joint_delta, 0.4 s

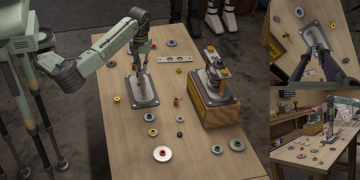R joints 75 107 -71 108 113 -102 -22, 641 -134 164, 0 0 -100, -86 51 0, 18. Torso joints 607. Base. Camera 438 -1233 1054, 11 73 -68, 98 -19 -4

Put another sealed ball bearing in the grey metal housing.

R500482483515480513505500 B500500500
